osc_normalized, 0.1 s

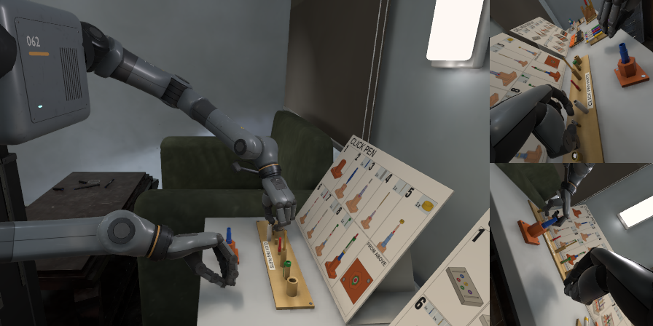R 468 -121 52, 56 -14 -82, 74 52 42, 0, tips 16 41 123, 24 52 124, 6 50 124, -13 51 121. L 592 134 32, 1 -1 -100, -50 86 -2, 6, tips 17 -31 108, 25 -62 109, 6 -44 74, -13 -40 66. Base. Camera 503 -678 466, 0 95 -30, 100 1 3

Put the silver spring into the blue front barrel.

[0.000, 0.000, 0.000, 0.000, 0.000, 0.000, 1.00, 0.000, 0.000, 0.000, 0.000, 0.000, 0.000, 0.000, 0.000, 0.000, 0.000, 0.000, 0.000, -0.001, 0.002, -0.005, 0.000, 0.000, 0.000, 0.88, 0.000, 0.000, 0.000, 0.000, 0.000, 0.000, 0.000, 0.000, 0.000, 0.000, 0.000, 0.000, 0.000, 0.000, 0.000]
